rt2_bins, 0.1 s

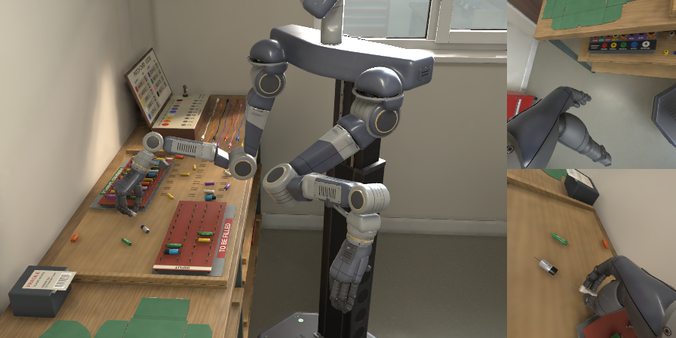R 496 -414 45, -1 0 -100, 100 1 -1, 8, tips 15 35 124, 24 58 125, 7 59 125, -10 41 60, -22 40 54. L 342 380 134, -42 0 -91, -91 0 42, 96, tips 15 12 123, 21 -106 124, 4 -106 125, -13 -107 122, -28 -104 102. Base. Camera 1194 1031 965, -58 -68 -44, -76 65 -1

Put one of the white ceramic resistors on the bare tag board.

0 128 135 136 128 128 134 255 128 128 128 128 128 128 128 128 128 128 128 128 128 128 128 128 128 128 128 128 128 0 128 128 128 128 128 128 128 128 128 128 128 128 128 128 128 128 128 128
